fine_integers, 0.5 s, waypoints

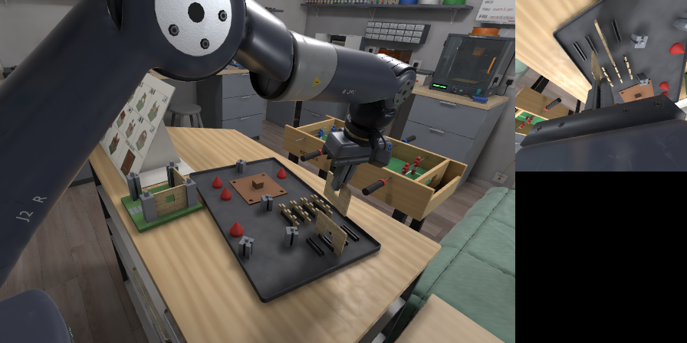R 686 -12 135, 7 19 -98, -94 35 0, 3. Base. Camera 238 -267 429, 56 66 -50, 78 -62 6
68632,-1184,13509,-16971,24327,1732,347,0,0,0

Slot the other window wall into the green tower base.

56717,14578,16048,-9432,27824,909,17,2,-3,0
